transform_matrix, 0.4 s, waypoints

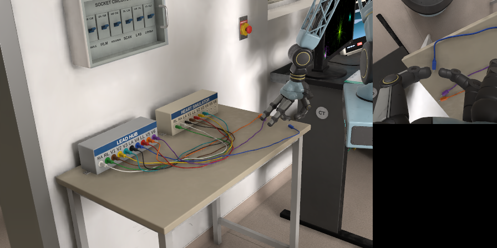R 356 -363 43, 8 -2 -100, 80 60 5, 15, tips 0 -20 157, 30 124 157, 0 18 160, -30 125 157. Base. Camera 260 1490 799, 27 -88 -38, -96 -27 -6
matrix: -0.600 0.796 0.085 0.356 0.797 0.603 -0.024 -0.363 -0.071 0.053 -0.996 0.043; gripper: 0.015; thumb: 0.000 -0.020 0.157; index: 0.030 0.124 0.157; middle: 0.000 0.018 0.160; ring: -0.030 0.125 0.157
base: 0.000 0.000 0.000

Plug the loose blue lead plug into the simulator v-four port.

matrix: -0.615 0.784 0.087 0.355 0.786 0.618 -0.022 -0.360 -0.071 0.055 -0.996 0.004; thumb: 0.000 -0.020 0.158
